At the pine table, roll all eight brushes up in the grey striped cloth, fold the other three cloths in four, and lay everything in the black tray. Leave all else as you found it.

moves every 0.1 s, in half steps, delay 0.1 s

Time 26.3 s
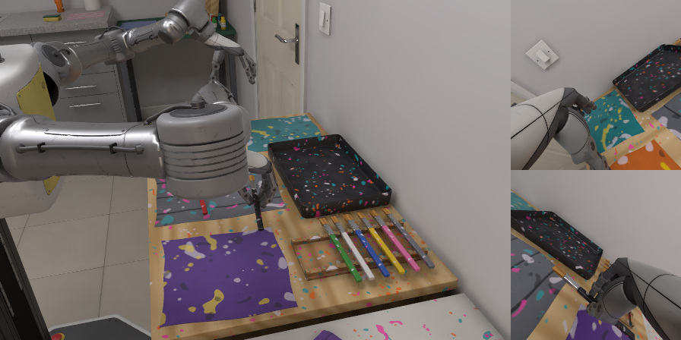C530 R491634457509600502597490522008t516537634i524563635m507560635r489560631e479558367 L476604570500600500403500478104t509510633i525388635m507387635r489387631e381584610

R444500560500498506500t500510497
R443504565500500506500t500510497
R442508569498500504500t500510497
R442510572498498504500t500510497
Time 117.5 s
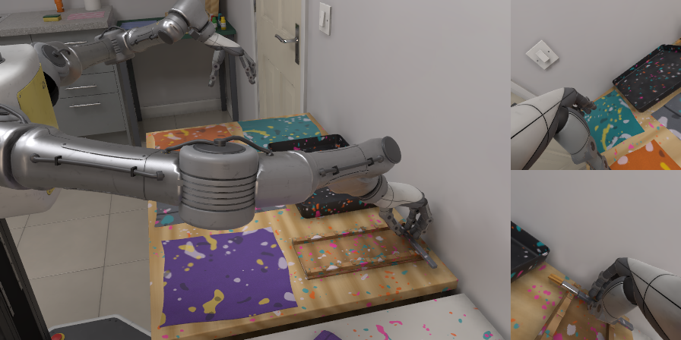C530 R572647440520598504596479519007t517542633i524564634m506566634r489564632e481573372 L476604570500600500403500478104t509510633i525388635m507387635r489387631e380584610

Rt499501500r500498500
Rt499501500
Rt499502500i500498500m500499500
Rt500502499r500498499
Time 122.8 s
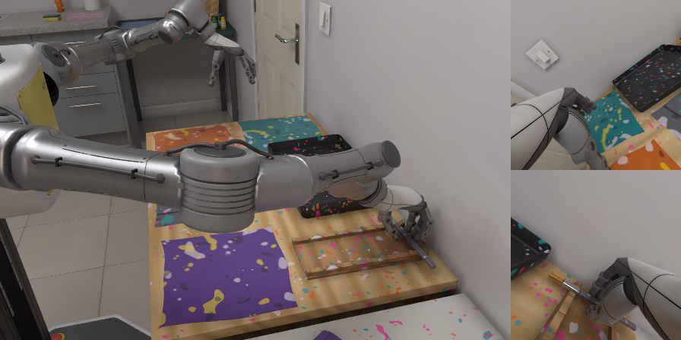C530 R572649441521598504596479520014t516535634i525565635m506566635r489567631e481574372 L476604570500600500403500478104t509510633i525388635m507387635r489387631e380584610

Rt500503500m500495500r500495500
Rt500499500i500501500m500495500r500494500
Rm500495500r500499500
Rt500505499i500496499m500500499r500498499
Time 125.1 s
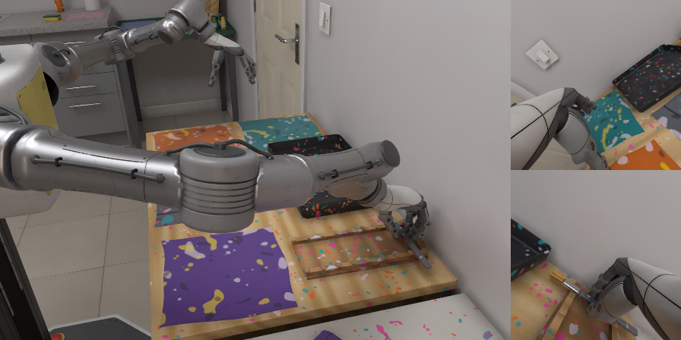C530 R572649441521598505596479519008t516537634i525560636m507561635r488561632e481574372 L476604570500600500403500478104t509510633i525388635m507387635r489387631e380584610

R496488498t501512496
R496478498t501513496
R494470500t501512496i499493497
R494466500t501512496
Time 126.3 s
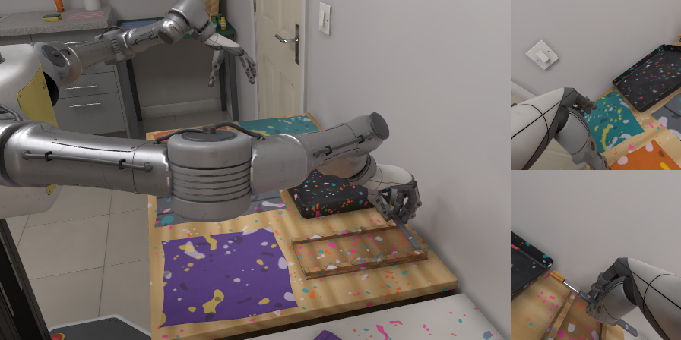C530 R564637442520598504596480520008t516536634i525560635m507561635r489560632e480566368 L476604570500600500403500478104t509510633i525388635m507387635r489387631e380584610

R433490523498500504500t501513497
R426490529498500504500t501513496
R421490534498500507500t501513496
R417492535498500507500t501512496
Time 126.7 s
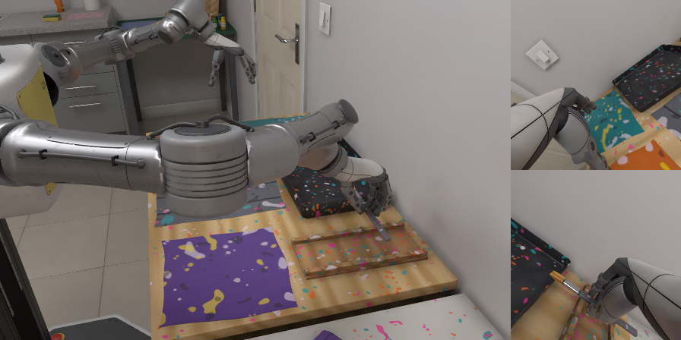C530 R550635448517598504596482520008t516536634i525560635m507561635r489560632e479563366 L476604570500600500403500478104t509510633i525388635m507387635r489387631e380584610

R413494536498498507500t501512496i499492497
R410494536498498507500t501512496
R411494538498500507500t501512496
R413494539498500507500t501512497m500499500
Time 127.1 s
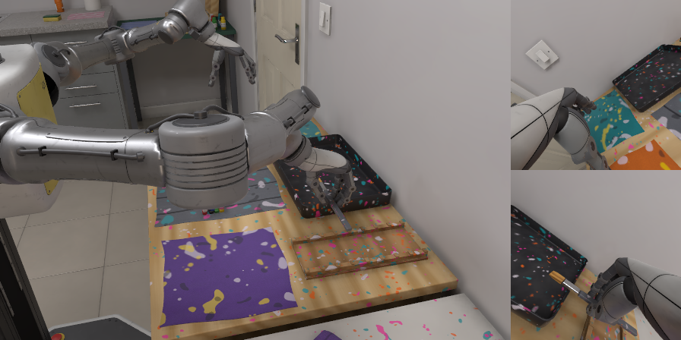C530 R532634455513599503597486521008t516536634i525560635m507561635r489560632e479561367 L476604570500600500403500478104t509510633i525388635m507387635r489387631e380584610

R414496538498498507500t501512497
R420498538498498507500t501513496r500499500
R424498537498498507500t501513496
R427498537t501513496r500498499
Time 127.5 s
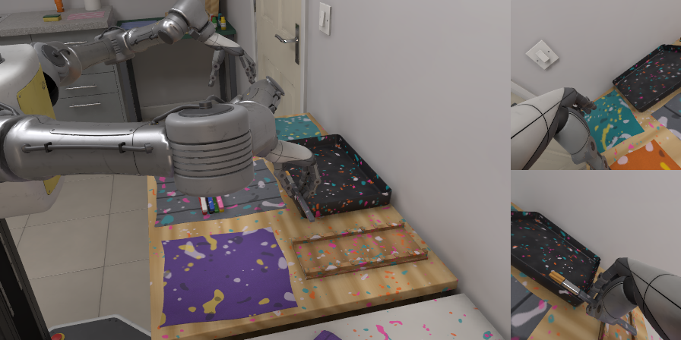C530 R515633463509600502597490522008t516536634i526560635m507561635r488561632e481560371 L476604570500600500403500478104t509510633i525388635m507387635r489387631e380584610

R428498538498498504500t501512496r500497499
R427500539498498504500t501512496
R424502542498498504500t501512496
R423502546498496504500t501513496
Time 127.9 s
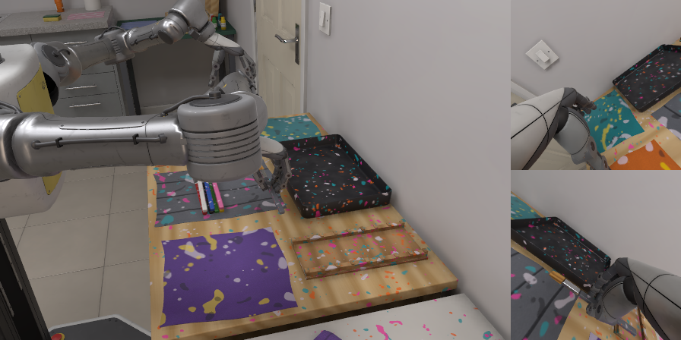C530 R497634473506600501597494523008t516536634i526560635m507561636r488561632e484560383 L476604570500600500403500478104t509510633i525388635m507387635r489387631e380584610

R421502548498496504500
R421504548500496506500t501513497
R423506546500496506500t501512497
R425506546498496504500t501513496m500498499
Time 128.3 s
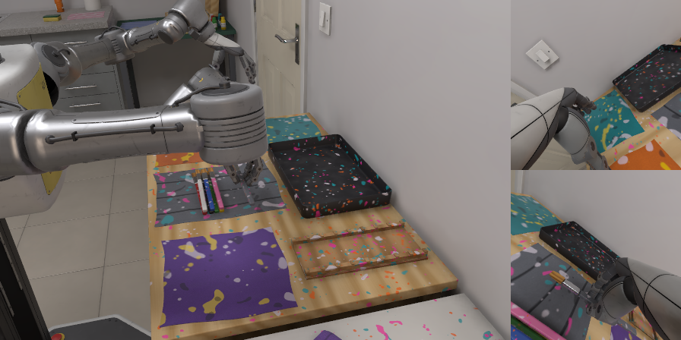C530 R483634482503600501597496525008t516536634i526560635m507561636r488561632e485561394 L476604570500600500403500478104t509510633i525388635m507387635r489387631e380584610

R430506545498496504500
R435506542
R441506537500496503500
R448508533500496503500
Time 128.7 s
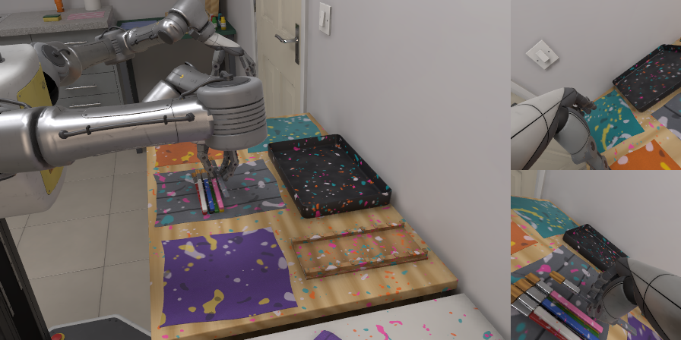C530 R467636492501600500596499528008t516536634i526560635m507561635r488561632e485564413 L476604570500600500403500478104t509510633i525388635m507387635r489387631e381584610

R457508527
R470508521
R478508515
R487512510
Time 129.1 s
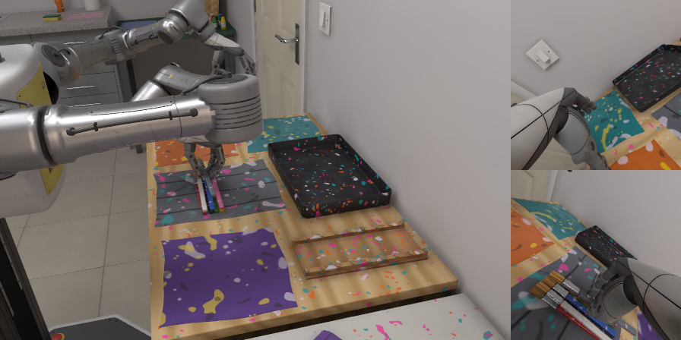C530 R460638497500600500596500529008t516536634i526560635m507561635r488561632e484566420 L476604570500600500403500478104t509510633i525388635m507387635r489387631e381584610

R491518505501498501500
R494522503
R496522501500500500500
R497518500
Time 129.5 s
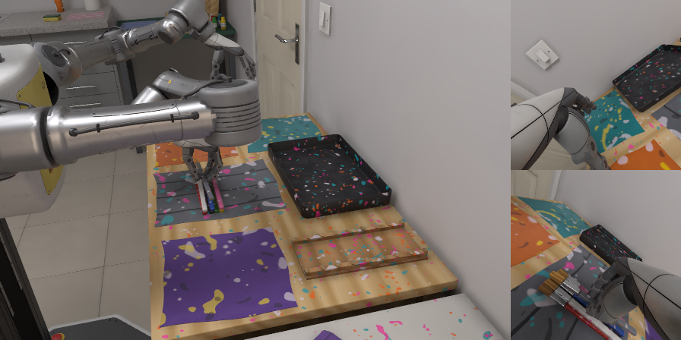C530 R459642498499600500595501530008t516536634i526560635m507561635r488561632e484569423 L476604570500600500403500478104t509510633i525388635m507387635r489387631e381584610

R499512501
R499506501
hold
hold
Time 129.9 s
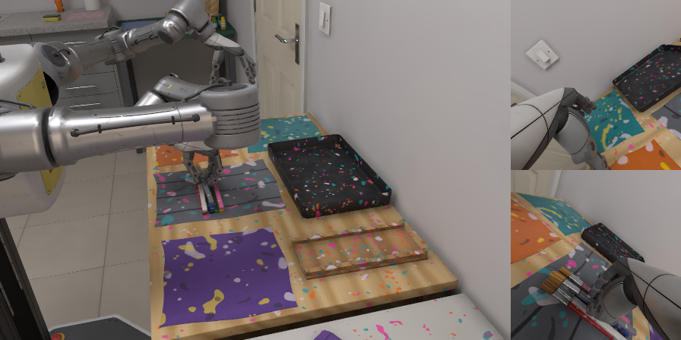C530 R458645499500600500596500529008t516536634i526560635m507561635r488561632e483571424 L476604570500600500403500478104t509510633i525388635m507387635r489387631e381584610

R499498496
hold
R500500497500502500500
R501500499500504500500
R503502497500506500500
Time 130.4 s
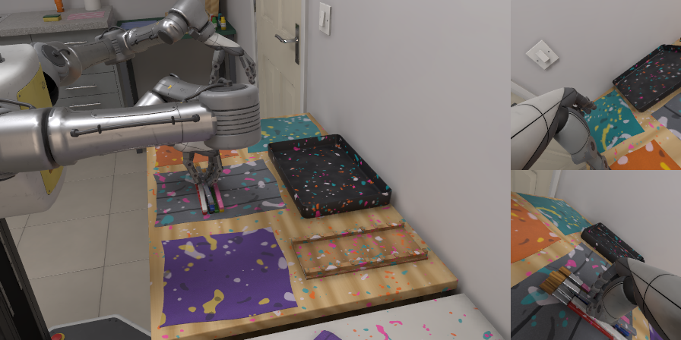C530 R459645499500600500596500529008t516536634i526560635m507561635r488561632e483571424 L476604570500600500403500478104t509510633i525388635m507387635r489387631e381584610

R503504497500508500500
R503504497500508500500
hold
R500500497
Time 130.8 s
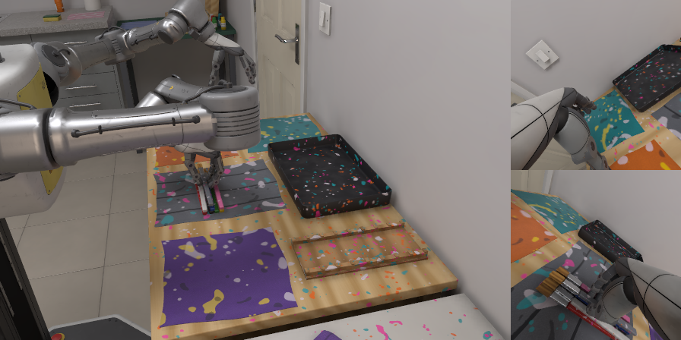C530 R460646499499600500597501524008t516536634i526560635m507561635r488561632e483572425 L476604570500600500403500478104t509510633i525388635m507387635r489387631e381584610

R500500497501502499500
hold
hold
hold
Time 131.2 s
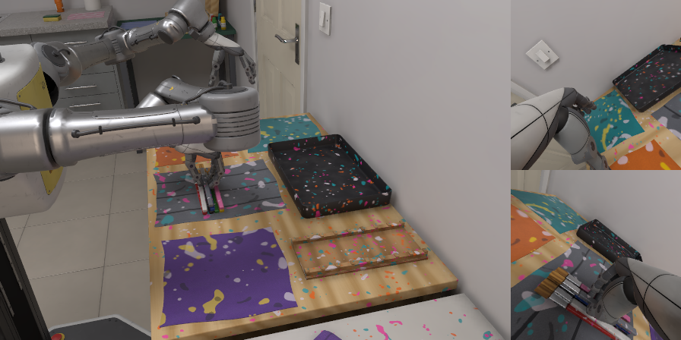C530 R460646499500600500597500523008t516536634i526560635m507561635r488561632e483572425 L476604570500600500403500478104t509510633i525388635m507387635r489387631e381584610

hold
hold
R499498496
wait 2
R499498499
hold
Rt501506499i499496499m500499500r500499499
R499496499t500499500i500499500m500499500r500499500
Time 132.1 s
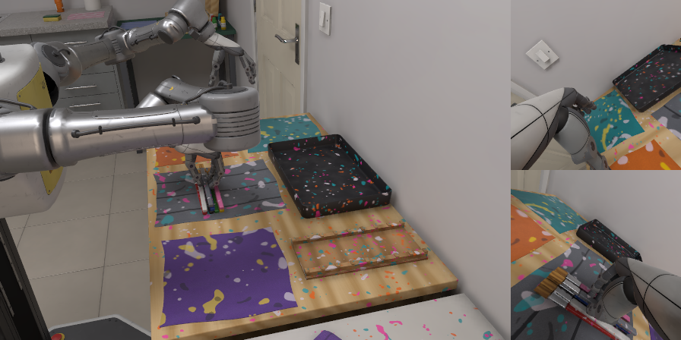C530 R460646498500600500597500523008t516536634i526560635m507561635r488561632e483572425 L476604570500600500403500478104t509510633i525388635m507387635r489387631e381584610

Ri500501500m500501500r500501500
R499498499
Rt500500499i500502500m500502500r500502500
hold
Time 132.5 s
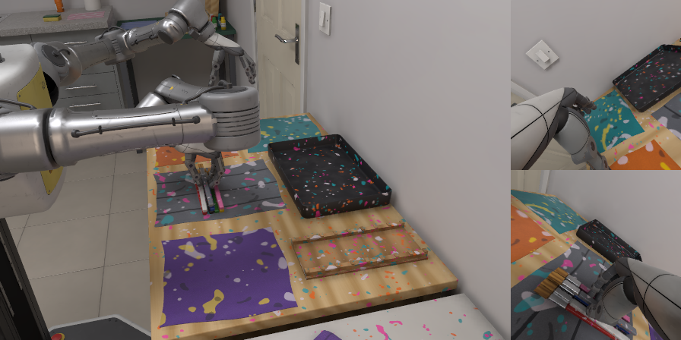C530 R460646499500600500597500523011t516534635i526561636m507562635r488562632e483572425 L476604570500600500403500478104t509510633i525388635m507387635r489387631e381584610

Rt500498500i500503500m500503500r500503500
R497498500t499495500i500507500m500507500r500507500
Rt499496500i500507500r500508500
Rt500499500
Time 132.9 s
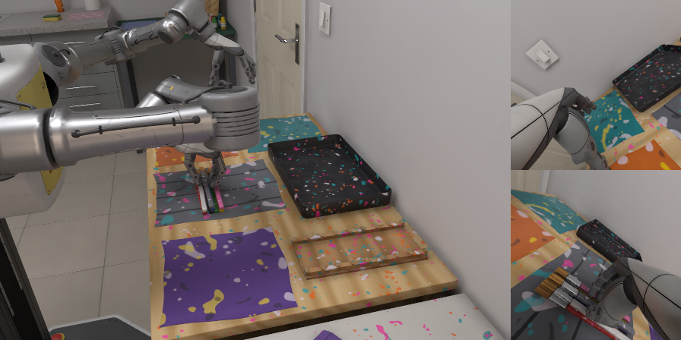C530 R460646499500600500597500523019t515531634i526566636m507567635r488567632e483572425 L476604570500600500403500478104t509510633i525388635m507387635r489387631e381584610

Ri499502500
hold
Rr500500499
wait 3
R500490497t500499500i500502500m500502500r500501500
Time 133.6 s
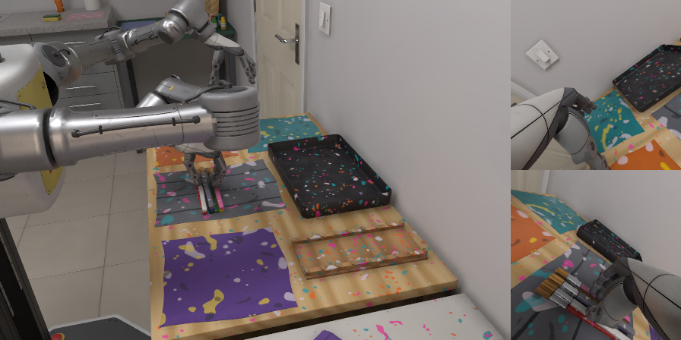C530 R460646499500600500597500523022t515531634i525569636m507569636r488571631e483572425 L476604570500600500403500478104t509510633i525388635m507387635r489387631e381584610

R500482494
R500474494t500498500i500503500m500503500r500502500
R502470493i500501500m500501500
R503470492t500497500i500502500m500502500r500503500
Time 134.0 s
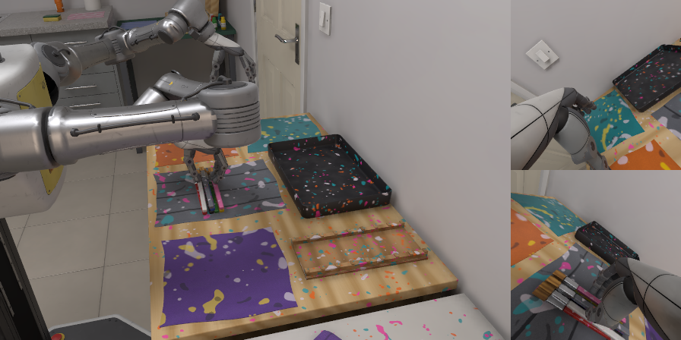C530 R460642498500600500597500523026t515530634i525572636m507572636r488572631e483570424 L476604570500600500403500478104t509510633i525388635m507387635r489387631e381584610

R503474489t500499500i500501500r500501500
R506482483t500497500i500502500m500503500r500502500
R512486475t500499500i500501500m500501500
R519490462t500497500i500502500m500502500r500502500
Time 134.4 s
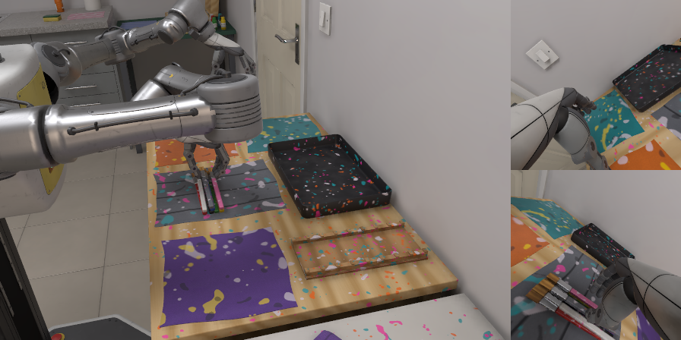C530 R461638496500600500597500523030t515528634i525574636m507574636r488574631e484566421 L476604570500600500403500478104t509510633i525388635m507387635r489387631e381584610

R525490448t500499500
R531492437503500500500t500498500i500503500m500502500r500502500
R535492430i500501500
R537492426501500501500t500497500i500502500m499502500r500502500
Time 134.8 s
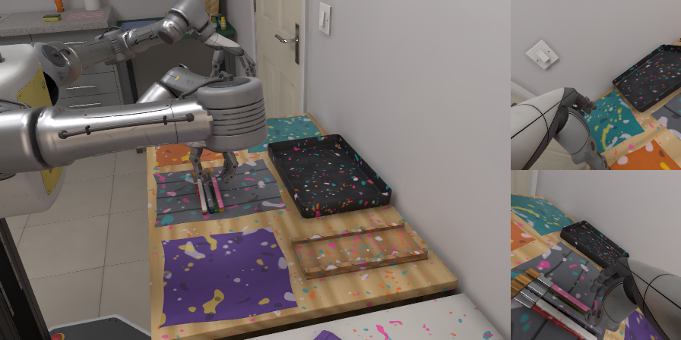C530 R468636485500600502597500523034t515526634i525576636m507576636r488576631e486563409 L476604570500600500403500478104t509510633i525388635m507387635r489387631e381584610

R538492424501500501500t500499500
R538494427503502500500t500498500i500502500m500502500r500502500
R535494430503502500500
R530496438t500497500i500502500m500502500r500502500
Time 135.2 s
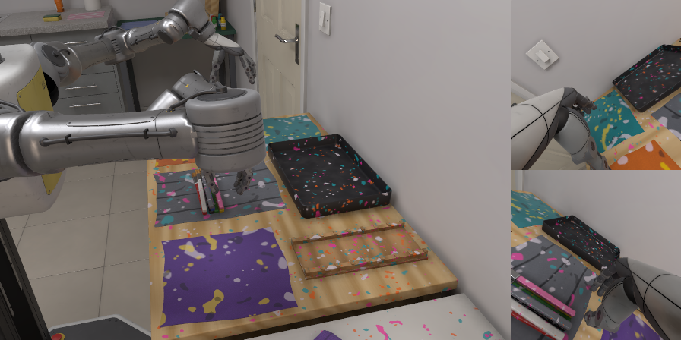C530 R476635470499600503597500522038t514524634i525578636m506578636r488578631e485561388 L476604570500600500403500478104t509510633i525388635m507387635r489387631e380584610

R525496448501500501500t500499500i500501500m500501500
R519496462t500498500i500502500m500502500r500502500
R512496475t500498500
R505498487
